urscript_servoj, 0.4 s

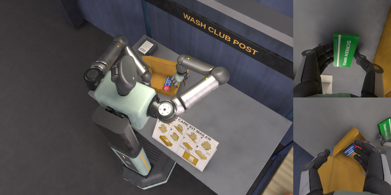R joints 102 35 -117 118 -62 -4 27, 461 -135 162, 7 8 -99, -80 60 -1, 64, tips 0 -42 145, 23 39 147, 0 40 147, -23 39 146. L joints 81 11 -126 119 -51 -27 5, 281 6 21, -1 -15 -99, 100 -10 0, 51, tips 0 40 145, 23 -29 146, 0 -29 146, -23 -30 147. Torso joints 817. Base. Camera -398 -545 1864, 34 30 -89, 48 -87 -11
servoj([1.7729, 0.6085, -2.0396, 2.0526, -1.0906, -0.0695, 0.4669]) # right
rq_move(126) # right
set_thumb([0.000, -0.042, 0.145]) # right
set_index([0.023, 0.039, 0.147]) # right
set_middle([0.000, 0.040, 0.147]) # right
set_ring([-0.023, 0.039, 0.146]) # right
servoj([1.4122, 0.1853, -2.1908, 2.0856, -0.8884, -0.4670, 0.0887]) # left
rq_move(151) # left
set_thumb([0.000, 0.040, 0.145]) # left
set_index([0.023, -0.029, 0.146]) # left
set_middle([0.000, -0.029, 0.146]) # left
set_ring([-0.023, -0.030, 0.147]) # left
set_torso([0.817])
set_base([0.000, 0.000, 0.0000])

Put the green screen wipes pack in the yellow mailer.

servoj([1.8426, 0.6923, -2.1109, 1.9153, -1.0050, 0.0188, -0.2593]) # right
set_ring([-0.023, 0.040, 0.146]) # right
servoj([1.4069, 0.1848, -2.1942, 2.0807, -0.8838, -0.4724, 0.0837]) # left
rq_move(180) # left
set_thumb([0.000, 0.030, 0.144]) # left
set_index([0.023, -0.025, 0.146]) # left
set_middle([0.000, -0.026, 0.146]) # left
set_ring([-0.023, -0.025, 0.146]) # left
set_torso([0.819])
set_base([0.000, 0.000, 0.0004])
